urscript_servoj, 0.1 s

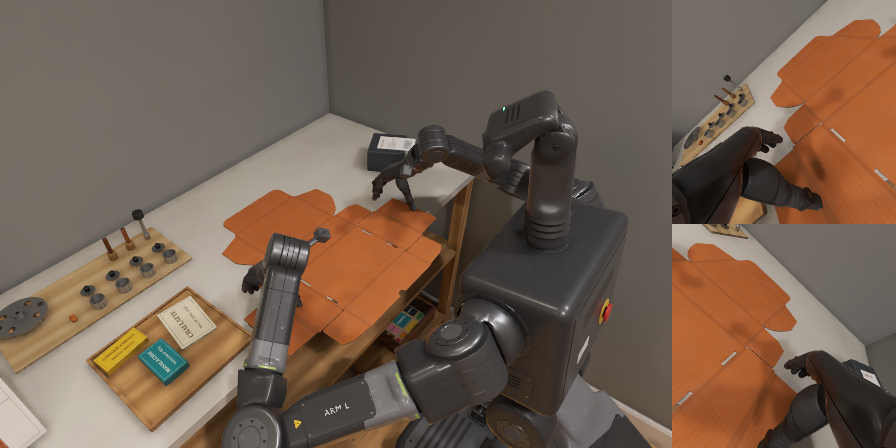R joints 60 47 -37 121 51 -98 43, 495 -222 872, -6 -1 -100, 99 9 -6, 96, tips 15 -12 123, 21 106 124, 4 106 125, -13 107 122, -28 104 102. L joints 67 52 -46 120 55 -93 48, 495 221 872, -7 0 -100, -99 9 7, 95, tips 38 -1 125, 22 -110 123, 4 -112 125, -13 -109 121, -28 -105 102. Torso joints 183. Base. Camera -68 613 1639, 53 -56 -64, -75 -66 -5
servoj([1.0512, 0.8224, -0.6376, 2.1039, 0.8852, -1.7137, 0.7488]) # right
rq_move(0) # right
set_thumb([0.015, -0.012, 0.123]) # right
set_index([0.021, 0.106, 0.124]) # right
set_middle([0.004, 0.106, 0.125]) # right
set_ring([-0.013, 0.107, 0.122]) # right
set_little([-0.028, 0.104, 0.102]) # right
servoj([1.1668, 0.8994, -0.7950, 2.0979, 0.9580, -1.6299, 0.8292]) # left
rq_move(3) # left
set_thumb([0.038, -0.001, 0.125]) # left
set_index([0.022, -0.110, 0.123]) # left
set_middle([0.004, -0.112, 0.125]) # left
set_ring([-0.013, -0.109, 0.121]) # left
set_little([-0.028, -0.105, 0.102]) # left
set_torso([0.183])
set_base([0.000, 0.000, 0.0000])

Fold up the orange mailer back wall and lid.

rq_move(127) # left
set_thumb([0.071, -0.085, 0.086]) # left
set_index([0.027, -0.143, 0.098]) # left
set_middle([0.005, -0.144, 0.111]) # left
set_ring([-0.016, -0.135, 0.107]) # left
set_little([-0.036, -0.115, 0.094]) # left
set_base([0.000, 0.000, 0.0002])
